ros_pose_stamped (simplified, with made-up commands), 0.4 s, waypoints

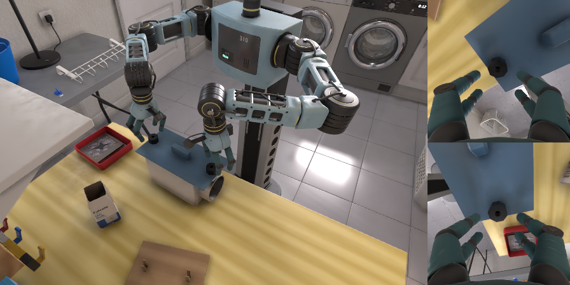R 526 -27 167, 0 -9 -100, 100 -4 0, 58, tips 18 -38 131, 19 37 131, -19 37 131, -19 -37 131. L 457 237 167, -8 2 -100, -36 -93 1, 59, tips 19 37 131, 19 -38 131, -19 -37 131, -19 37 131. Base. Camera 842 609 756, -50 -51 -69, -71 71 -1
right_pose: {position: {x: 0.5262, y: -0.0267, z: 0.1674}, orientation: {x: 0.720, y: 0.693, z: -0.031, w: 0.032}}
right_gripper: {position: 0.0585}
right_thumb: {thumb_x: 0.0183, thumb_y: -0.0375, thumb_z: 0.1311}
right_index: {index_x: 0.0186, index_y: 0.0371, index_z: 0.1313}
right_middle: {middle_x: -0.0186, middle_y: 0.0368, middle_z: 0.1309}
right_ring: {ring_x: -0.0186, ring_y: -0.0369, ring_z: 0.1310}
left_pose: {position: {x: 0.4570, y: 0.2368, z: 0.1673}, orientation: {x: -0.982, y: 0.184, z: 0.041, w: 0.004}}
left_gripper: {position: 0.0585}
left_thumb: {thumb_x: 0.0191, thumb_y: 0.0370, thumb_z: 0.1314}
left_index: {index_x: 0.0186, index_y: -0.0378, index_z: 0.1313}
left_middle: {middle_x: -0.0186, middle_y: -0.0371, middle_z: 0.1312}
left_ring: {ring_x: -0.0186, ring_y: 0.0372, ring_z: 0.1312}
base: {forward: 0.0000, left: 0.0000, turn_left: 0.000}

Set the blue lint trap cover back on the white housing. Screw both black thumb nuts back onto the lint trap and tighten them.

right_pose: {position: {x: 0.4857, y: -0.0763, z: 0.2425}, orientation: {x: 0.720, y: 0.692, z: -0.032, w: 0.032}}
right_gripper: {position: 0.0589}
right_thumb: {thumb_x: 0.0186, thumb_y: -0.0379, thumb_z: 0.1316}
right_index: {index_x: 0.0186, index_y: 0.0372, index_z: 0.1309}
right_middle: {middle_x: -0.0186, middle_y: 0.0363, middle_z: 0.1311}
right_ring: {ring_x: -0.0186, ring_y: -0.0373, ring_z: 0.1310}
left_pose: {position: {x: 0.3999, y: 0.2602, z: 0.2423}, orientation: {x: -0.982, y: 0.185, z: 0.042, w: 0.004}}
left_gripper: {position: 0.0587}
left_thumb: {thumb_x: 0.0191, thumb_y: 0.0379, thumb_z: 0.1314}
left_index: {index_x: 0.0186, index_y: -0.0375, index_z: 0.1313}
left_middle: {middle_x: -0.0186, middle_y: -0.0372, middle_z: 0.1311}
left_ring: {ring_x: -0.0186, ring_y: 0.0373, ring_z: 0.1311}
base: {forward: 0.0001, left: 0.0001, turn_left: 0.000}
